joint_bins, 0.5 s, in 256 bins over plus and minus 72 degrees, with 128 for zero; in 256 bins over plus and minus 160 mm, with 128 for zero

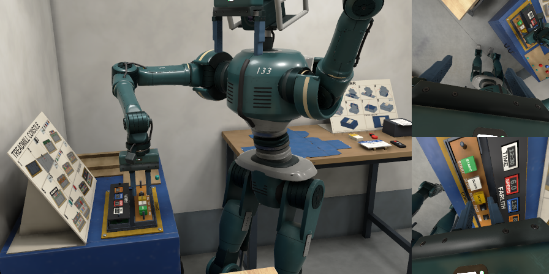R joints 94 30 -109 95 -88 73 11, 473 -116 966, 0 0 -100, 79 -61 0, 29. L joints 156 30 -121 84 -37 106 -134, 379 172 1385, 0 0 -100, 0 -100 0, 110. Torso joints 472. Base. Camera 1129 798 1472, -68 -67 -30, -70 72 -2

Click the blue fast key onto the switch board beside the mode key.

135 158 122 155 123 128 195 68 128 128 128 128 128 128 128 255 128 128 128 128
